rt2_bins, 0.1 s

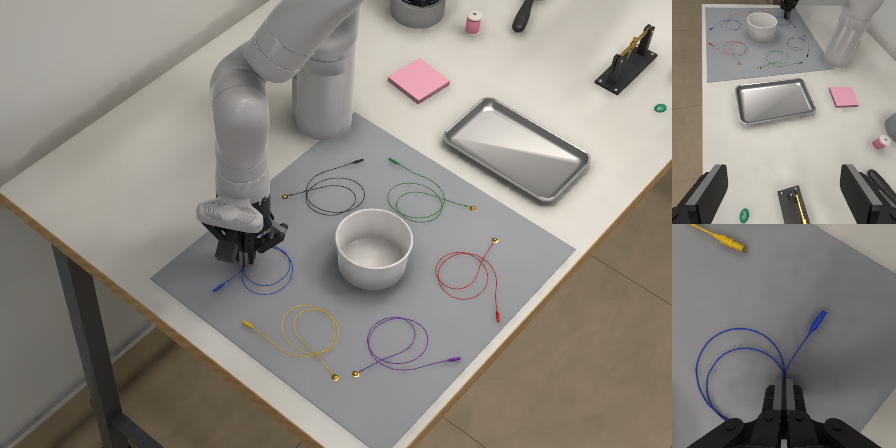R 170 -635 26, 0 0 -100, -89 -45 0, 0. L 415 72 245, -28 -69 -66, -95 27 12, 85. Camera 900 -1356 1322, -39 50 -77, 76 65 3

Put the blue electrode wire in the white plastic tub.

0 128 128 137 128 128 128 255 128 128 128 128 128 128 0
